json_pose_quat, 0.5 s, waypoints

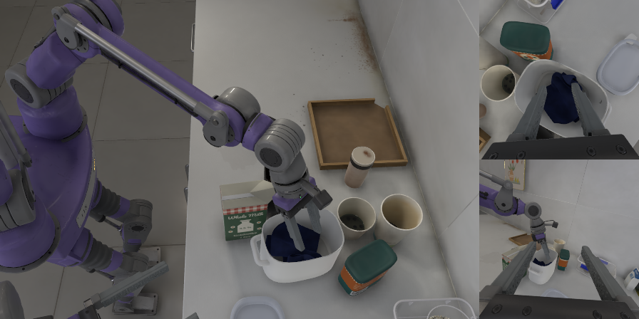R 333 -416 341, 85 52 -7, 52 -85 10, 80. L 569 -241 134, 28 -31 -91, -74 -67 0, 44. Camera 422 -594 917, 1 57 -82, 100 -4 -1
{"right": {"position": [0.333, -0.416, 0.341], "rotation": [0.151, -0.693, -0.233, -0.665], "gripper": 0.080}, "left": {"position": [0.569, -0.241, 0.134], "rotation": [0.085, 0.893, -0.396, 0.195], "gripper": 0.044}}

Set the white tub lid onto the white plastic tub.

{"left": {"position": [0.567, -0.240, 0.200], "rotation": [0.119, 0.877, -0.387, 0.258]}}
